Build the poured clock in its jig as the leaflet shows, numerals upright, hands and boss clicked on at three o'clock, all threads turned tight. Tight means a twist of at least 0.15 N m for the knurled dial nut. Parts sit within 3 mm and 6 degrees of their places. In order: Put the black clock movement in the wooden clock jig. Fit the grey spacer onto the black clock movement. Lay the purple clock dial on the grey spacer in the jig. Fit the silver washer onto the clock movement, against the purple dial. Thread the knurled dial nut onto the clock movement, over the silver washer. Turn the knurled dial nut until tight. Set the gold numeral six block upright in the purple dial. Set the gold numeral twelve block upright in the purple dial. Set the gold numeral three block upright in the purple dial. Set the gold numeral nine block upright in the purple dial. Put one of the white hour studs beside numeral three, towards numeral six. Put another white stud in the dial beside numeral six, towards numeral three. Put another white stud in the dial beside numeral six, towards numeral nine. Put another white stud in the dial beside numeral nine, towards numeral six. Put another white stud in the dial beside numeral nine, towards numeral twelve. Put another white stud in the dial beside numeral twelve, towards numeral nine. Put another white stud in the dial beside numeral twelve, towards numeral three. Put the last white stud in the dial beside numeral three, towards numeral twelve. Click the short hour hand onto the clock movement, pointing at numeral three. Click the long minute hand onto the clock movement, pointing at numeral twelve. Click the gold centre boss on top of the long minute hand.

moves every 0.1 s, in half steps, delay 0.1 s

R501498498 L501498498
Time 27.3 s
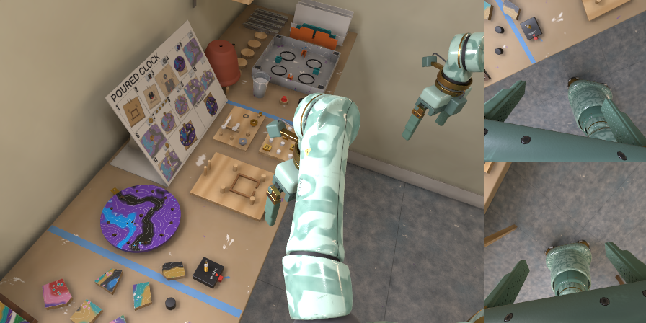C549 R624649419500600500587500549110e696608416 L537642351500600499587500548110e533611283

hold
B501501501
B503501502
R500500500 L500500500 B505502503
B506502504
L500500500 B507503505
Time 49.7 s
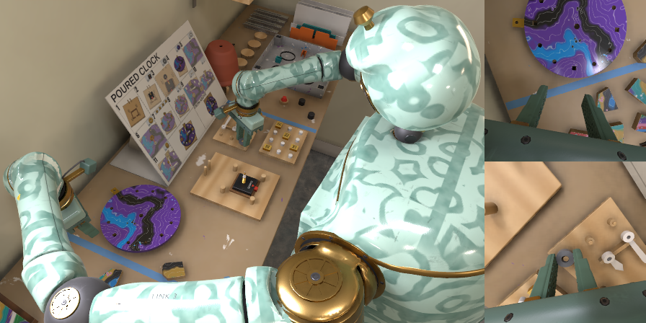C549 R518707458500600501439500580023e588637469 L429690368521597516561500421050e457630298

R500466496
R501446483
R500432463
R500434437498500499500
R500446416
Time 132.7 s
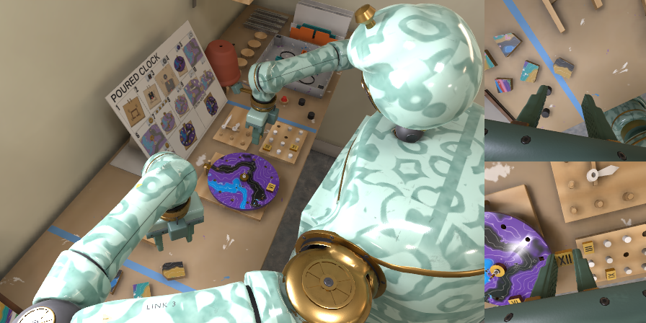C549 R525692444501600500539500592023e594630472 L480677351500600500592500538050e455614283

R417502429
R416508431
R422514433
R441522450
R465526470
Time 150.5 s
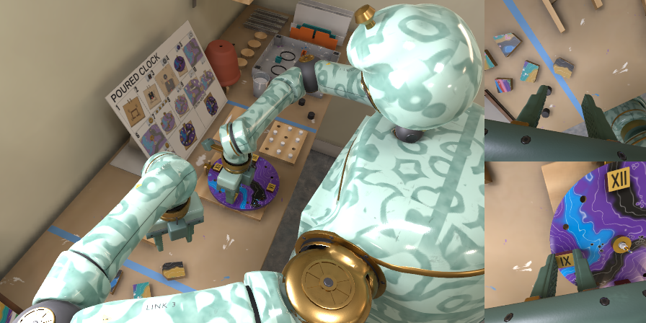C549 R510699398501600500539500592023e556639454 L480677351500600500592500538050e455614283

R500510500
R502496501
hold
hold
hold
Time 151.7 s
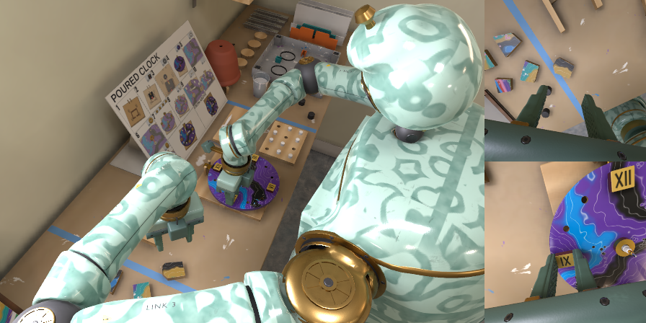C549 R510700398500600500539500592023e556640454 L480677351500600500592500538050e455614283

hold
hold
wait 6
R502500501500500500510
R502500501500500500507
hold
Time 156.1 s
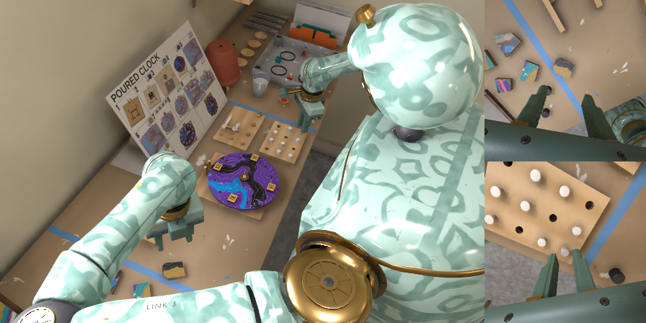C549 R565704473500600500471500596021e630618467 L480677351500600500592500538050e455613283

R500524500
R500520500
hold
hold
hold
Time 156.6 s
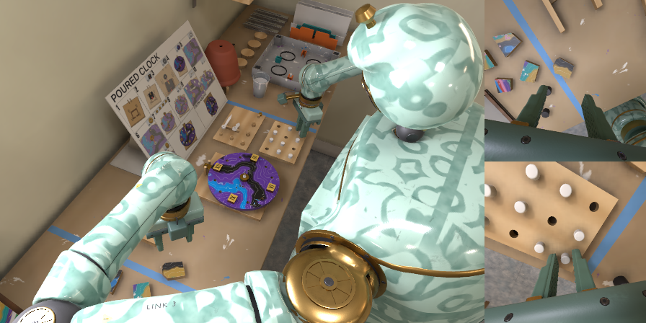C549 R565709473500600500471500596021e629620468 L480677351500600500592500538050e455613283

R500500500499500502487
hold
R502500501500500500500
hold
R501492498500500500496
R501478498
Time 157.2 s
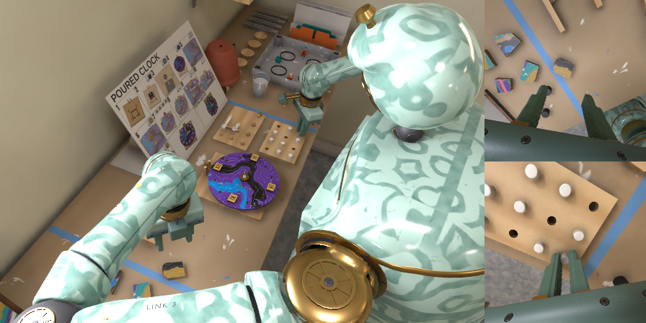C549 R565709473500600500471500596011e629620467 L480677351500600500592500538050e455613283

R493462491
R481444473
R466442451
R453452431
R442466420
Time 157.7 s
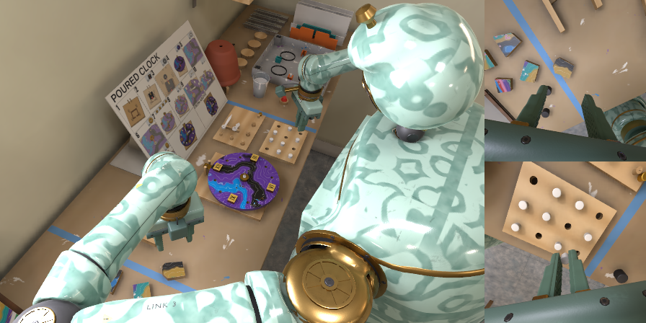C549 R560697465499600500471500596011e630617468 L480677351500600500592500538050e455613283

R440478415
R440486415e424530516
R441494413
R441502413
R441510413
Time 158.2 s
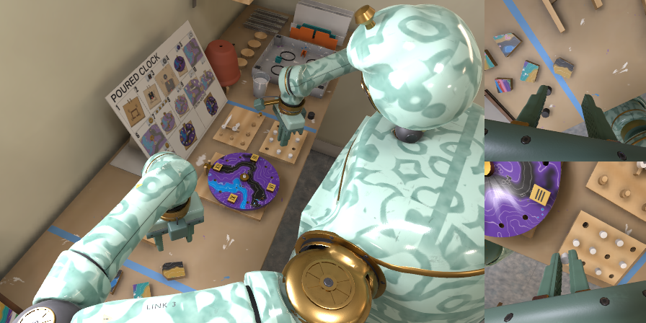C549 R544692442500600500470500596011e612625472 L480677351500600500592500538050e455614283

R451518426
R467526449
R483524473
hold
R501502498
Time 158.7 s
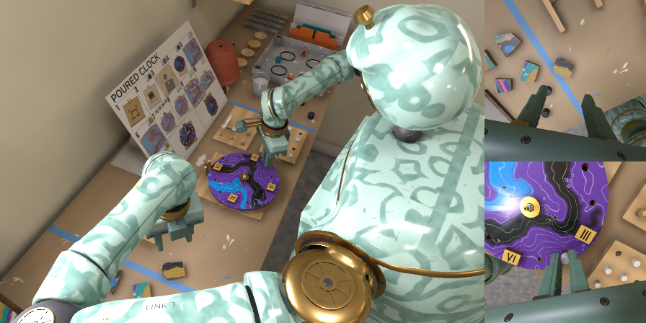C549 R534698428500600500470500596011e593634470 L480677351500600500592500538050e455614283

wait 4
R502500501
hold
hold
hold
R500500500
R500504500
R498510499
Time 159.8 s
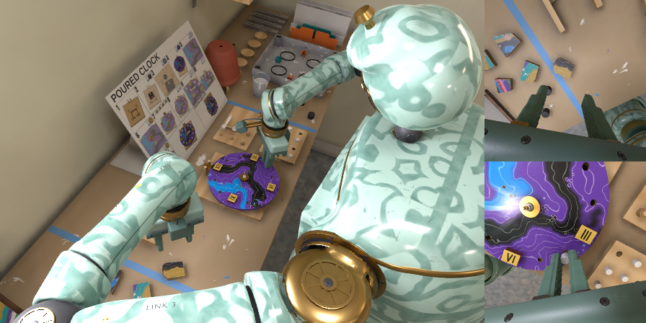C549 R534698428500600500470500596011e593635470 L480677351500600500592500538050e455614283

R498512499
R500510500
R502508501
R502506501
R500504500
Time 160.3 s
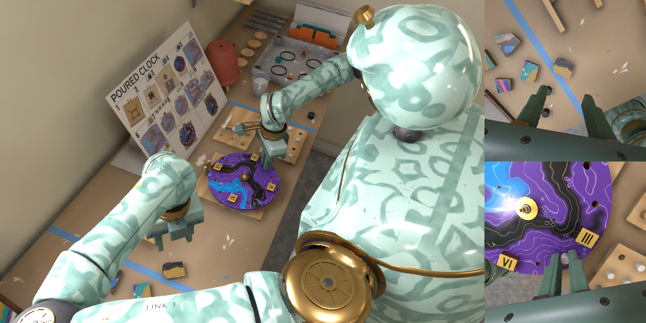C549 R534701428500600500470500595011e593636469 L480677351500600500592500538050e455614283

R500500500
hold
hold
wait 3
R500500500500500500510
hold
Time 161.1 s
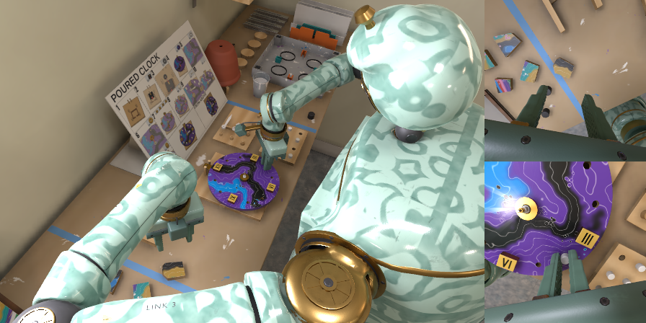C549 R534701428500600500470500595011e593636469 L480677351500600500592500538050e455614283

hold
hold
R503494499
R503480499
R504470510500498500500
R517470537500488500500
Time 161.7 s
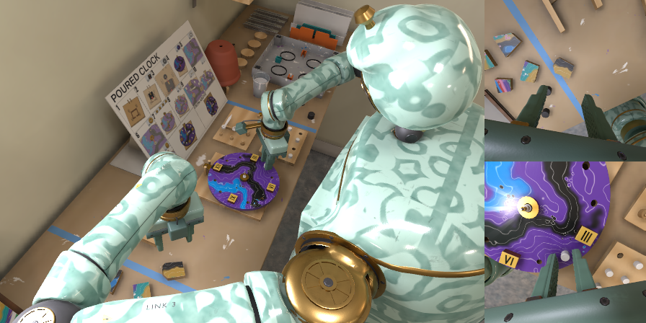C549 R534698429500600500470500595021e593635470 L480677351500600500592500538050e455614283

R530476562500480500500
R540484581500476500500
R543494589500474500500
R542498591500474500500
R542502591501474498500
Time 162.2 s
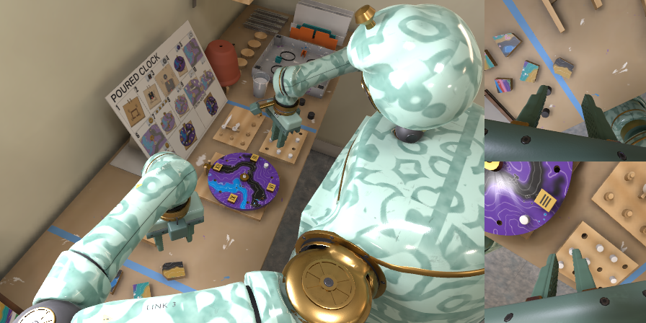C549 R543694448500600500452500588021e609627472 L480677351500600500592500538050e455614283

R543508589501472498500
R541516589500472500500
R540524586500474500500
R535530573502476501500
R524534547502484501500
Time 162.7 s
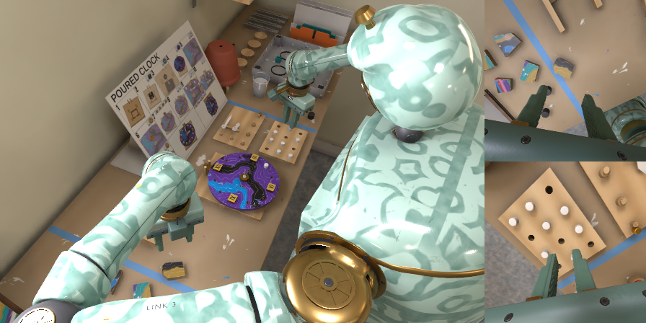C549 R554698472500600499432501573021e623622470 L480677351500600500592500538050e455614283

R512532522502492501500
R504518506500496500500
hold
hold
hold
hold
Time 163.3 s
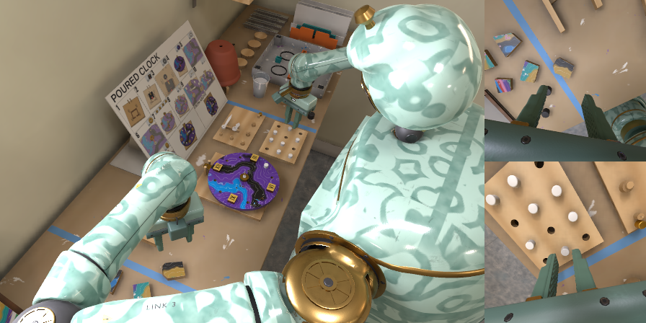C549 R557704477500600499427500568021e624622469 L480677351500600500592500538050e455614283

hold
R499498497
hold
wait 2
R500510500502500501500
R500522500
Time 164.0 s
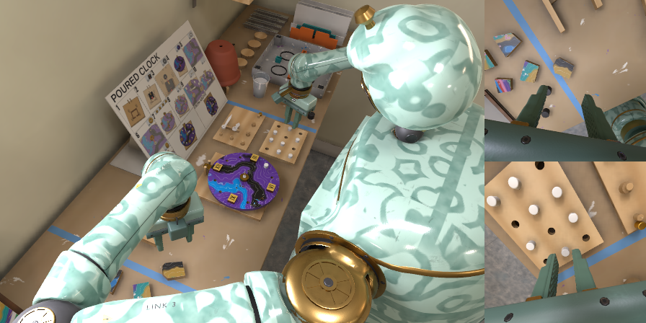C549 R556704476500600500427500568021e624622469 L480677351500600500592500538050e455614283

R501526498
R501520498
R500510500
hold
hold
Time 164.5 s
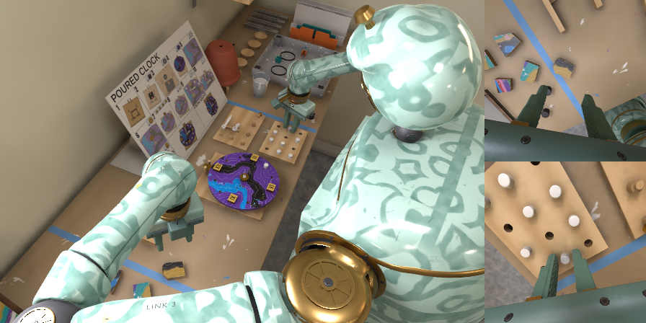C549 R556709476500600500427500568021e623624469 L480677351500600500592500538050e455614283

R503500499501500498486
hold
hold
hold
R500496500500500500496
R500486500
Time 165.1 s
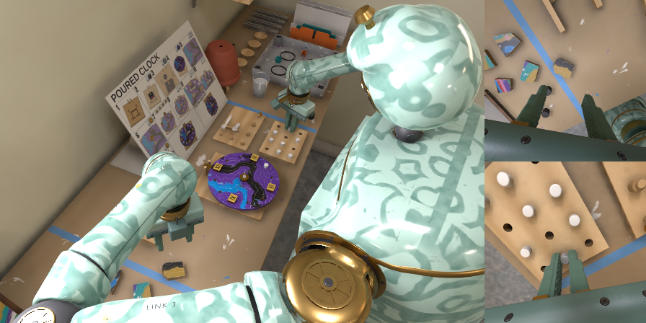C549 R556709476501600501427500568011e622625469 L480677351500600500592500538050e455614283

R499472497
R493456480
R487446458
R479450435
R475462420
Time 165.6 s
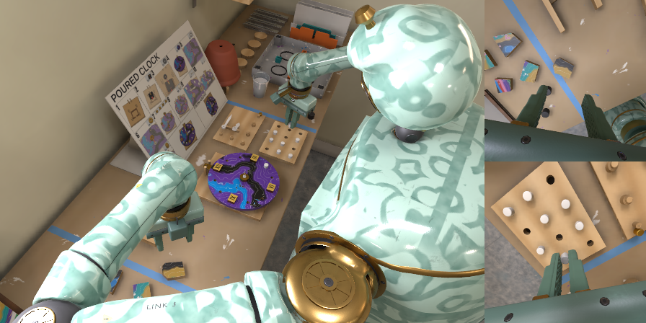C549 R554699470500600501427499569011e624622469 L480677351500600500592500538050e455614283

R472474411
R471482408
R470488405
R471492408499500502500e443520507
R472496406
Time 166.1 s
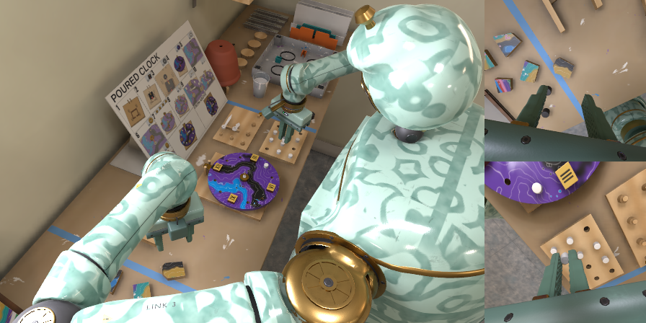C549 R546693446501600501427500568011e615626471 L480677351500600500592500538050e455614283

R472500406
R472508406
R473514413
R481520436
R489524463
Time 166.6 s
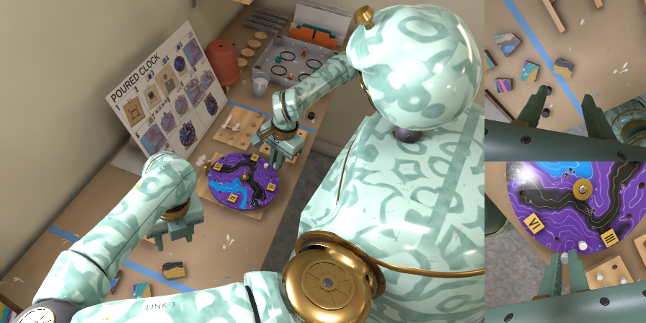C549 R539695422500600501427499568011e594634470 L480677351500600500592500538050e455614283

R496516483
hold
hold
hold
R500502500
R500506500
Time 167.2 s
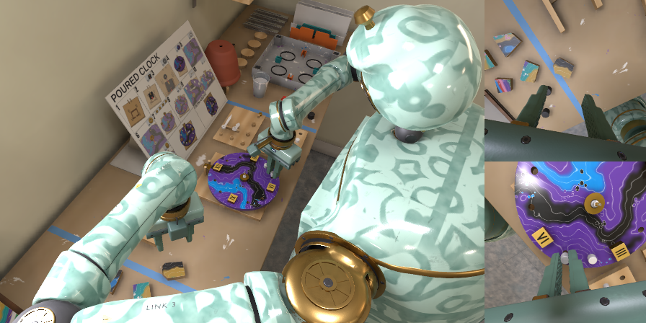C549 R538698419500600501427499568011e590638469 L480677351500600500592500538050e455614283

R501510498
R501510498
R500510500
R500510500
R500508500
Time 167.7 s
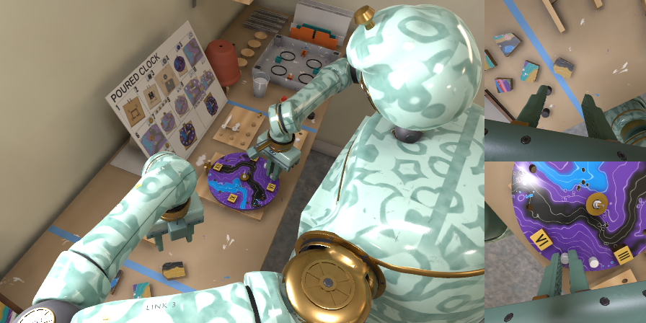C549 R538700419500600501427500569011e590639468 L480677351500600500592500538050e455614283

hold
R500500500
hold
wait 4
R500500500500500500510
hold
